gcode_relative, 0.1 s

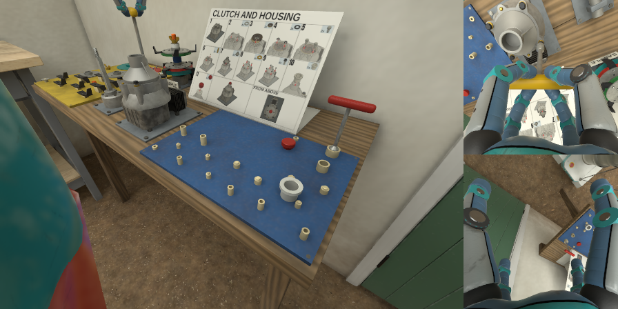R 383 -249 1301, 0 0 -100, 0 100 0, 126, tips 0 -73 123, 72 0 123, 0 72 123, -72 0 123. L 360 652 1068, 0 1 -100, -47 89 1, 19, tips 0 15 122, 16 0 122, 0 -17 122, -16 0 122. Base. Head 47 37. Camera 135 64 1089, 54 58 -61, 73 -68 0

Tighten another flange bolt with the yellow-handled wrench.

T2 G91 G1 X0.0 Y0.0 Z0.0 A0.0 B0.0 C0.0 S3.8
